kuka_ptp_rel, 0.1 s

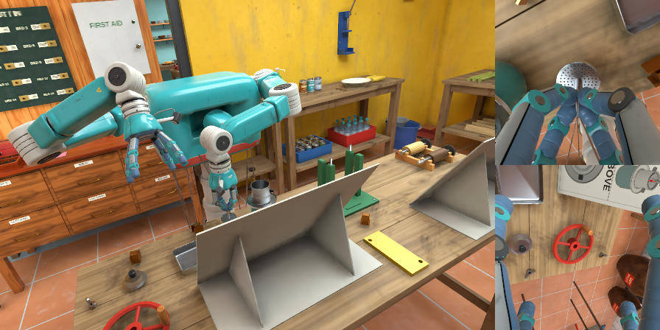R joints 72 69 -35 119 79 -101 99, 474 -280 1094, 47 0 -88, 69 -62 37, 126, tips 0 -73 123, 72 0 123, 0 72 123, -72 0 123. L joints 96 4 -81 67 -86 82 10, 416 -105 888, -1 0 -100, 32 -95 -1, 3, tips 0 9 123, 8 0 123, 0 -8 123, -9 0 122. Torso joints 409. Base. Camera 1095 -339 1358, -82 38 -43, 47 88 -11

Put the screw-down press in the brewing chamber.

L: GRIP(0.0)
